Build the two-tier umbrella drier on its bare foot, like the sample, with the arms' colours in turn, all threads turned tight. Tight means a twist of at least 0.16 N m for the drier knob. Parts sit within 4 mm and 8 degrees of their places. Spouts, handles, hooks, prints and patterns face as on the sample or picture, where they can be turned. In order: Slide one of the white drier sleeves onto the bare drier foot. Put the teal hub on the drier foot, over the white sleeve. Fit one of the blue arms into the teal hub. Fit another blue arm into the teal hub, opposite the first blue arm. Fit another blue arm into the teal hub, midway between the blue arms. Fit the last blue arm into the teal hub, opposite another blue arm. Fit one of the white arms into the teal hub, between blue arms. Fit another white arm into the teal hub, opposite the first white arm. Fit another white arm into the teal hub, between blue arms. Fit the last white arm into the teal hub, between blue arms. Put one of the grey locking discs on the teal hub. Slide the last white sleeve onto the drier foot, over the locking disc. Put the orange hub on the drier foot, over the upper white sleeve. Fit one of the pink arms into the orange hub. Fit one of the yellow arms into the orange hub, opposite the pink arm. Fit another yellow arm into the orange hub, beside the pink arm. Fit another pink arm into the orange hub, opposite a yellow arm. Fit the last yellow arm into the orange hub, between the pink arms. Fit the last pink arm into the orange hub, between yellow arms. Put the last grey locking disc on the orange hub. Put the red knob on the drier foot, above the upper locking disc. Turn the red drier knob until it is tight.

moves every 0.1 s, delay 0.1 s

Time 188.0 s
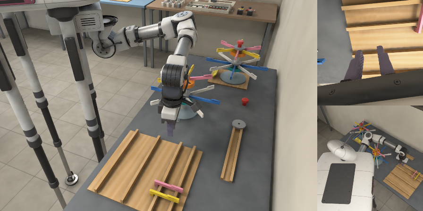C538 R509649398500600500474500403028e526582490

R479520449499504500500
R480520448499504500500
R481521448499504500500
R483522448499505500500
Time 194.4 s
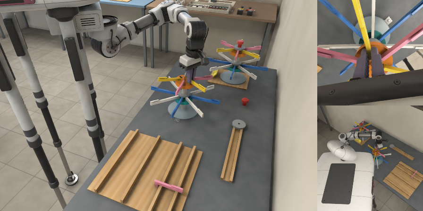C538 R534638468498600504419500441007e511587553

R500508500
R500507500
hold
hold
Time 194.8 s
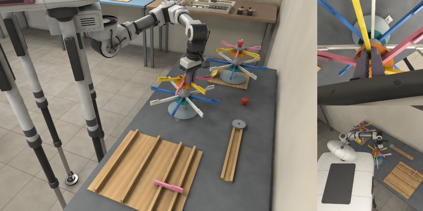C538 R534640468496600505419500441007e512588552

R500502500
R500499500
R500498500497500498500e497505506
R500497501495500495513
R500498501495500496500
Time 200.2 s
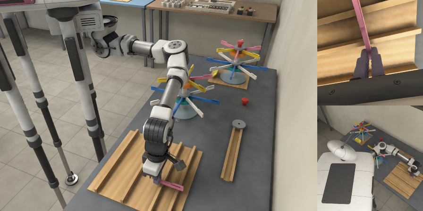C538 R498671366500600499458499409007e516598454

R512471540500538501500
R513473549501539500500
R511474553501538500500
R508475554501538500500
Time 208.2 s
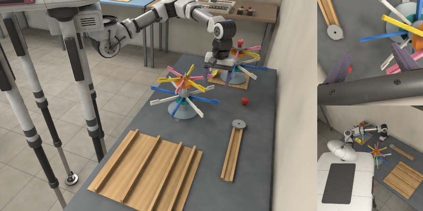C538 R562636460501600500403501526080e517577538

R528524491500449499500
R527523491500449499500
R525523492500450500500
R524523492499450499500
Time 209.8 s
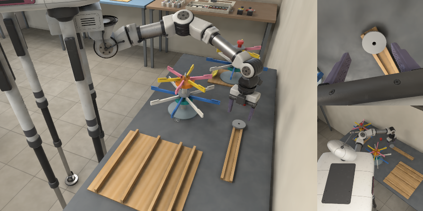C538 R589668445501600499582499443080e528588509

R503506498500489500500
hold
R500500499
hold
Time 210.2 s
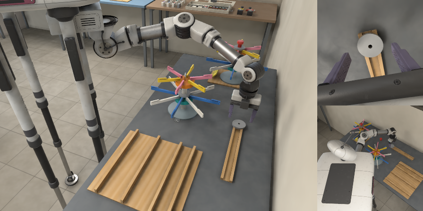C538 R590671444501600499592499461080e528589507

hold
hold
R500504500
R500509500
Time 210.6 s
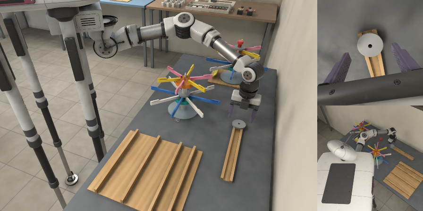C538 R590671444501600499592498461080e528589507

R500516500
R500519500
R500518500
R501513500
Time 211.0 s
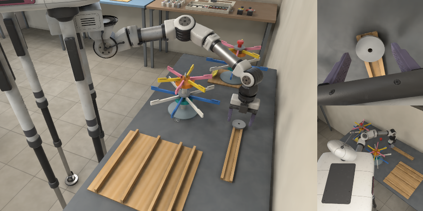C538 R590677444501600499592499461080e529592506

R501507500
hold
hold
R500500501500500500460
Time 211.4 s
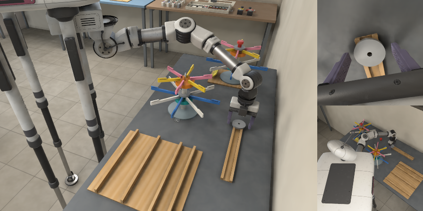C538 R590680444501600499592498461080e529594506

R500500501500500500460
R500500500500500500460
hold
R500500500500500500460
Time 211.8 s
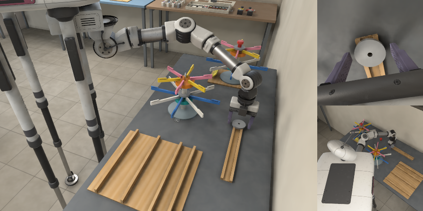C538 R590680444501600499592498461069e529594506

R500500500500500500460
R500500500500500500490
R500500500500500500490
R500500500500500500490
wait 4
R500493500
R499484501500502500500
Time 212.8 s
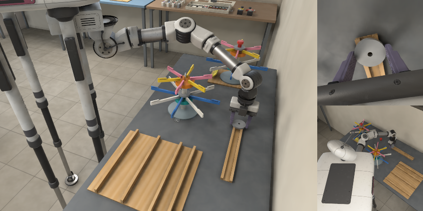C538 R590679444501600499592498461057e529594506

R497470504500509500500
R494461508500517500500
R488455512500522500500
R482453516500522500500
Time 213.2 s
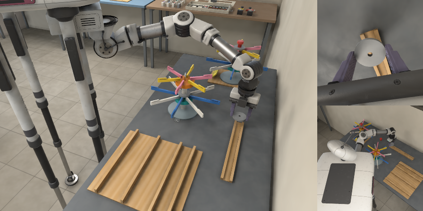C538 R588667446502600499585498447057e528588509

R476454518500521501500
R471457518500519501500e487484536
R467461517500517501500e487494540
R464463517500516500500e487500541
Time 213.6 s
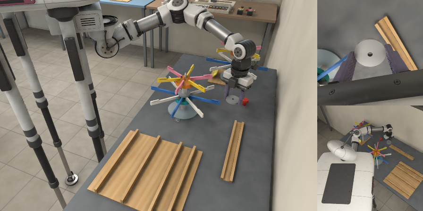C538 R578649453501600499566498425057e523577521

R462464517500514500500e487502537
R460466517500513501500e486502535
R459468518500513501500e483495531
R459470519501513501500e481491529
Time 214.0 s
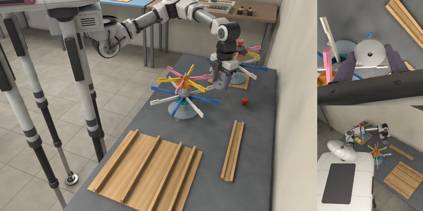C538 R563635460502600499550498414057e517577537

R459474521501513501500e483503531
R462479522500513501500e484508530
R471488518500511501500e487507524
R481495512500507501500
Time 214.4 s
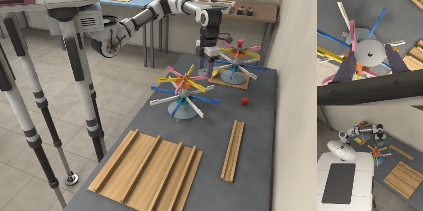C538 R547626468502600499534499406057e510577549

R490500505500504501500
hold
hold
hold
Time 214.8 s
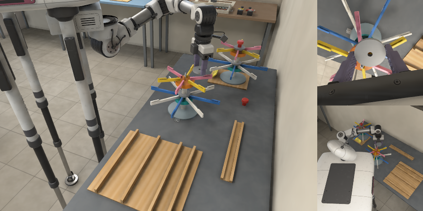C538 R543625471501600500529499404057e508577554

R493501502
R485503505
R475505508
R470505509
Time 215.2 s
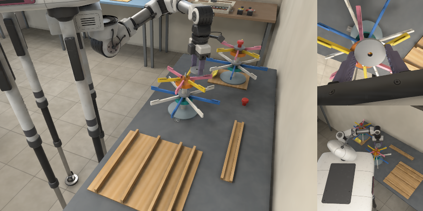C538 R540626472501600500529499404057e506577555

R472505508
R479504507
R488504504
R495504501
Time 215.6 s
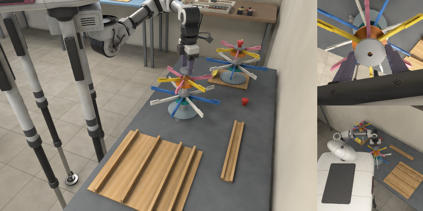C538 R530628475501600500529499404057e501577561

R500505499
R501506499
R500507500
R499507500
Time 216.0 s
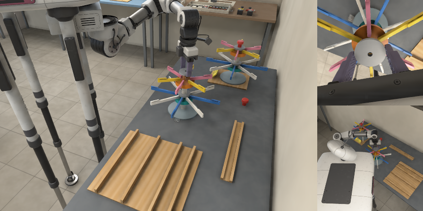C538 R529630475501600500529499404057e501578561

hold
hold
hold
R501504500
R501508500
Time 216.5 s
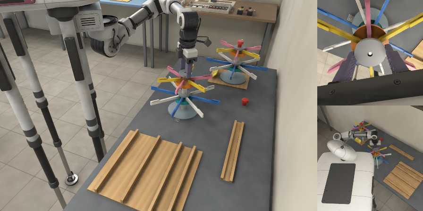C538 R529632475501600500529499404057e501579561

R500511500
R500510500
R500507500
hold
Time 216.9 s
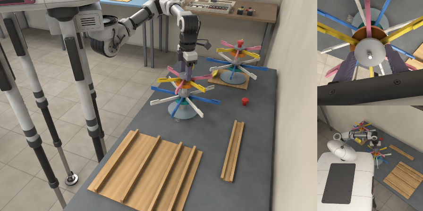C538 R529635475501600500529499404057e502580562

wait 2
R500499500500500500523
hold
R500500500
hold
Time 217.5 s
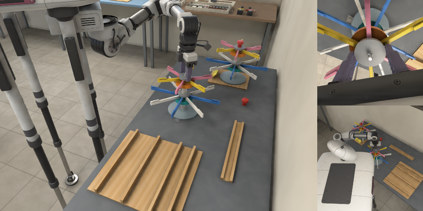C538 R529636475501600500529499404057e502581562

hold
hold
hold
hold
R500495500
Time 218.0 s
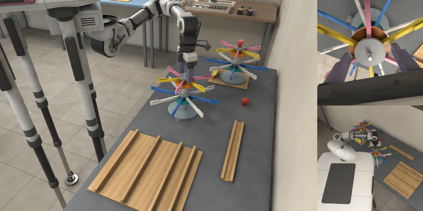C538 R529636475501600500529499404080e502581562

R500488500
R505482501500499500500
R513480501500497500500
R528485502500494500500
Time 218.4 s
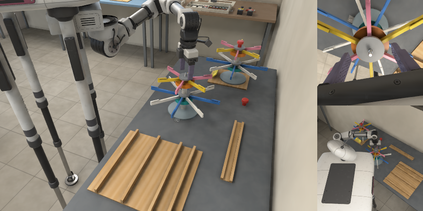C538 R531631475501600499530499405080e501579561

R543494504500492500500e510502490
R554506505500491500476e515509488
R557516506500491500500
R555524506500490499500
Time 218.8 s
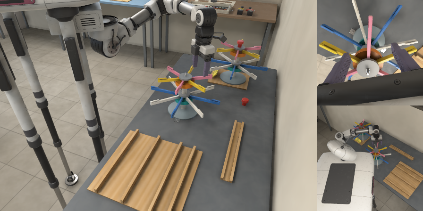C538 R548630476500600499540499408080e505579558

R551530506500489499500
R549534506500489499500
R548537507500490499500
R547539507500490499500
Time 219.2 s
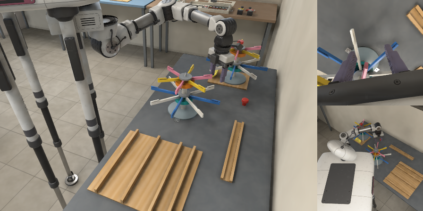C538 R569641479500600499553499415056e512585551

R547539508500490499500
R548537508500491499500
R549534509500492499500
R550532509500493499500
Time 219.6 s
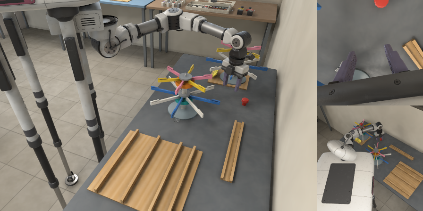C538 R588656482501600499563499423056e519594544

R550531509501494499500
R542528507501495499500
R530521504500497499500
R517513503500498499500
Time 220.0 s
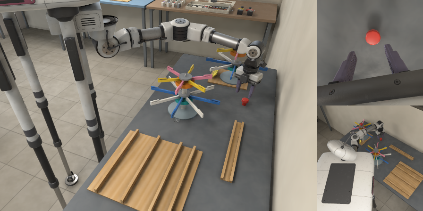C538 R606667485501600499569499428056e525602530

R507506501
R502502500
hold
hold
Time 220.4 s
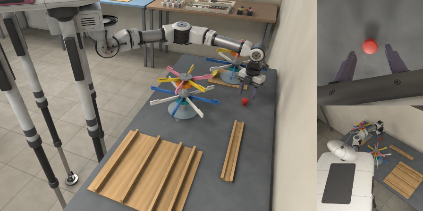C538 R609669486501600499570499429056e527605526

R500505500
R500510500
R500516500
R500519500
R500518500
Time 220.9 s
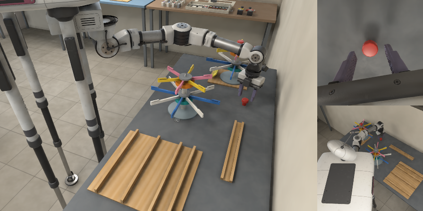C538 R609673486501600500570499429056e527607526

R500513500
R500507500
hold
hold
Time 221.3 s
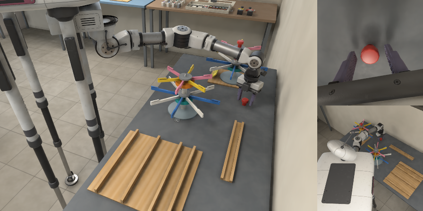C538 R609679486501600499570499429056e527609525

R500500500500500500460
R500500500500500500460
R500500500500500500460
hold
R500500500500500500460
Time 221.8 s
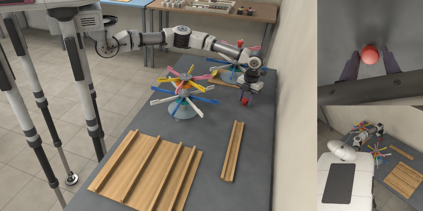C538 R609679486501600499570499429035e527610525

hold
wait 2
R500491500
R498481499
R489468495500498500500
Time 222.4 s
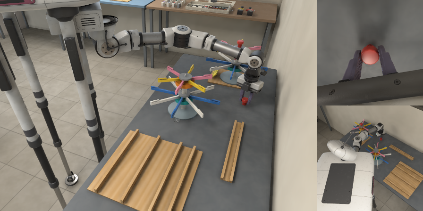C538 R609677486502600499570499429032e527609525

R477461491500496500500
R468456486500495500500
R462457484500495501500
R459459481500495501500
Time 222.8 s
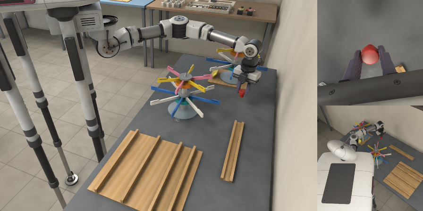C538 R599661481502600500574498432032e524600532

R458460480500494501500e489479517
R458460479500493501500e489477513
R458460480499493501500e490476510
R458460480499492501500e489474508
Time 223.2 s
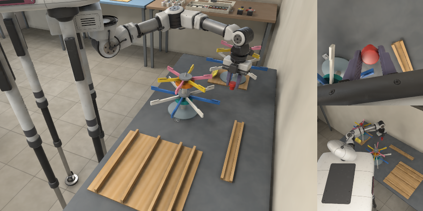C538 R582645474502600500579498439032e520590539

R456461482500491501500e489475507
R453463487500489501500
R450467492500488501500
R446474500500489501500
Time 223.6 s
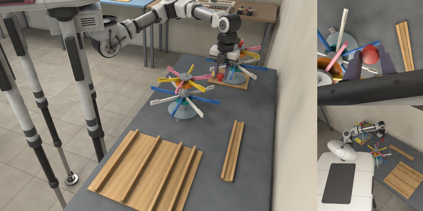C538 R564630468502600500586498450032e515580543

R443481506500490501500e477485524
R442487509500492501500e481502528
R445492510500493501500e484507525
R457496506
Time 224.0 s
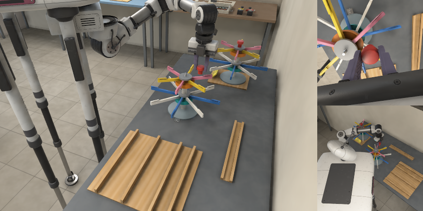C538 R542624470502600500592498461032e507574552

R470499503500497501500
R485500500
hold
R500500500
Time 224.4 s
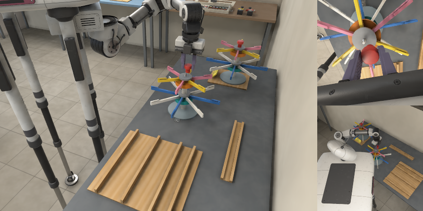C538 R531623471501600500594499465032e503574557

hold
hold
R498501504
R496502507
R495502509
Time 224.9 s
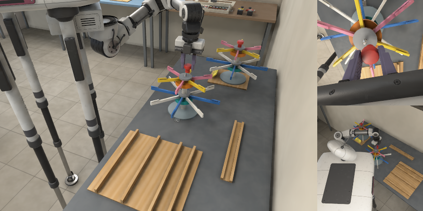C538 R531624472501600500594499465032e502574558

R496502508
R498503506
R499504502
R500505500
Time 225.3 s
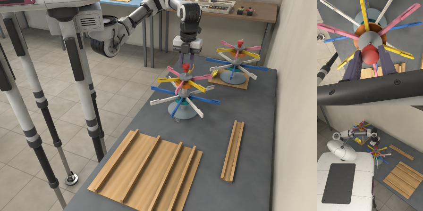C538 R529625475501600500594499465032e500575561

R500506500
R500507500
R500507500
R500505500
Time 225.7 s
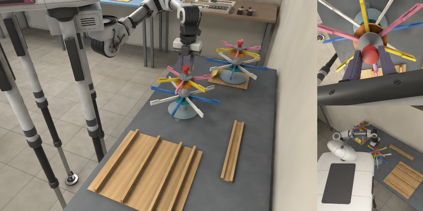C538 R529627475501600500594499465032e500576561

hold
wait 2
R500502500
R500504500500502500500
R500504500500511500500
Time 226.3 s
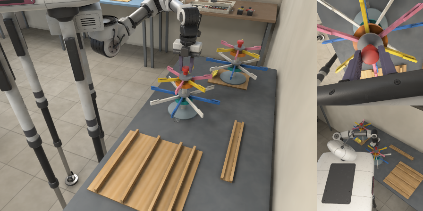C538 R529628475501600500594499465032e500576561

R500502500500523500500e506515501
R500501500500539500500
R500501500500550500500
R500501500500557500500
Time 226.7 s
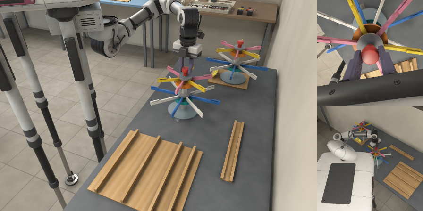C538 R529629475501600500579499439032e503581561

R500501500500558500500e503509501
R500501500500559500500
R500501500500558500500e499499501
R500501500500558500500e499501502
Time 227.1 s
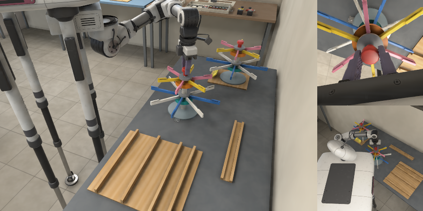C538 R529629475501600500512500401032e504586561

R500501500500558500500e498496501
R500501500500558500500e499499501
R500501500500558500500e500502501
R500501500500558500500e500501500
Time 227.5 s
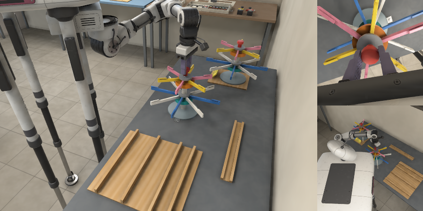C538 R529629475501600500437500422032e504585561

R500501500500559501500
R500501500500559500500e499499501
R500501500500558500500e500500500
R499501500500558500500e497493501
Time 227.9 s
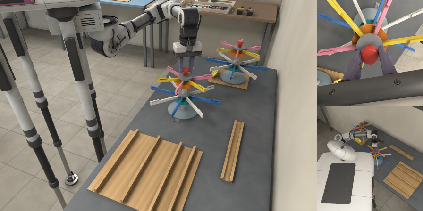C538 R529629475501600499400501491032e505587561

R499501501500558500500
R499501501500558500500e499499500
R500501501500558500500e500502500
R500501500500558500500e501502499
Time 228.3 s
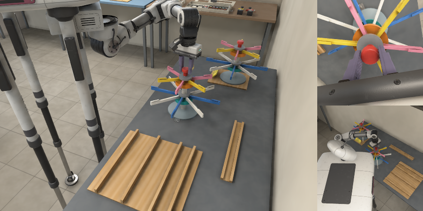C538 R529629475501600499424501565032e504586561

R500501501500559500500e500500499
R500501501500559500500
R499501501500558500500e499498500
R500501501500558500500e501502499
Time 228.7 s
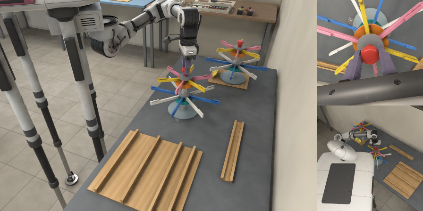C538 R529629475501600499495501600032e504587561

R500501501500556500500e499498500
R500501501500547500500e499498500
R500501501500535500500
R500501501500520500500
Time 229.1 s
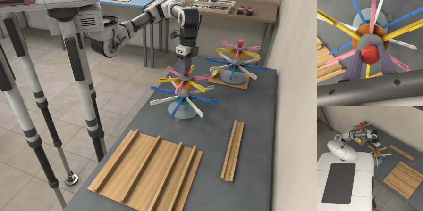C538 R529629475500600499564500577032e504586561

hold
hold
hold
R500501501500499500511
hold
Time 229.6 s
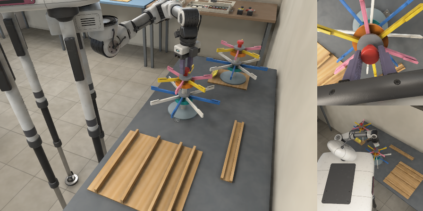C538 R529629475500600499577500564032e505587561

hold
hold
hold
hold
R500499499500494500500
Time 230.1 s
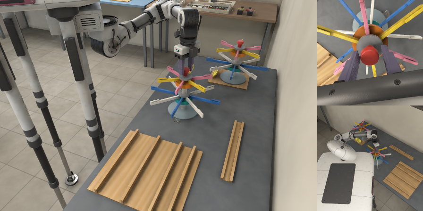C538 R529630475500600499576500565043e504587561

R500499499500483500500
R500500500500468500500
R500500500500454500500e491478500
R500500500500445500500
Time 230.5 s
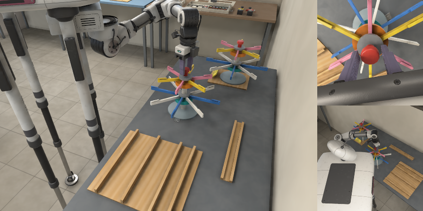C538 R529629475501600499560500580043e504585561

R500500500500442500500
R500500500500442500500e495488500
R500500500500441500500e498493499
R500500500500441500500e501501500
